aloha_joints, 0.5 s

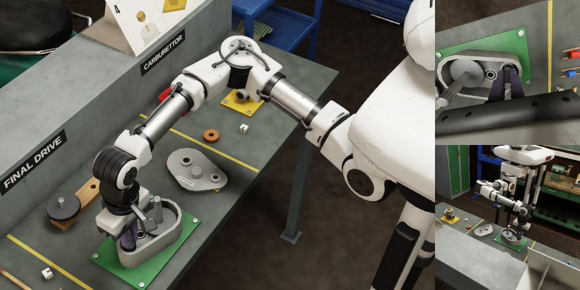R joints 6 102 -92 104 102 -85 90, 585 357 927, -1 0 -100, -12 99 0, 11. Torso joints 620. Base. Camera 11 752 1919, 45 -53 -72, -76 -65 0
[0.111, 1.782, -1.610, 1.811, 1.775, -1.480, 1.566, 0.10, 0.620, 0.000, 0.000, 0.000]

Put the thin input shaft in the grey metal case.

[0.115, 1.781, -1.611, 1.818, 1.765, -1.473, 1.569, 0.26, 0.620, 0.000, 0.000, 0.000]
